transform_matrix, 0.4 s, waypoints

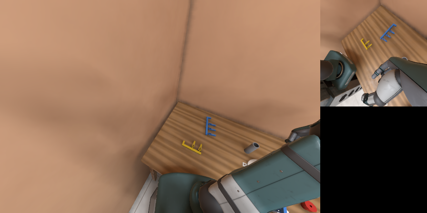R 228 -303 328, -81 42 -42, 55 29 -78, 29, tips 15 16 124, 15 76 125, 6 43 73. Base. Head 8 46. Camera 19 184 719, 68 9 -72, 13 -99 0
matrix: 0.206 0.553 -0.807 0.228 0.863 0.286 0.416 -0.303 0.461 -0.783 -0.418 0.328; gripper: 0.029; thumb: 0.015 0.016 0.124; index: 0.015 0.076 0.125; middle: 0.006 0.043 0.073
base: 0.000 0.000 0.000
head: 0.133 0.810

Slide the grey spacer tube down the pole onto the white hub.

matrix: -0.239 0.395 -0.887 0.275 0.723 0.682 0.108 -0.266 0.648 -0.616 -0.449 0.293; gripper: 0.035; thumb: 0.015 0.012 0.124; index: 0.015 0.081 0.126; middle: 0.006 0.043 0.074
